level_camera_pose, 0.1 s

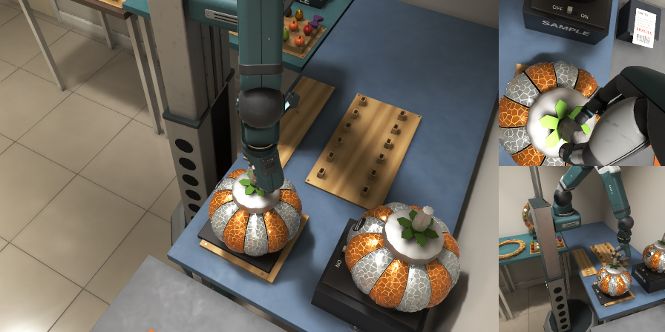R 15 729 541, -28 80 54, 37 60 -71, 15, tips 15 26 124, 15 67 125, 7 44 63. Base. Camera 978, 0 79 61, 100 0 0
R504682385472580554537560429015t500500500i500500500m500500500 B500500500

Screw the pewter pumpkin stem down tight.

R503682385500580560500560420000t502510498i501492498
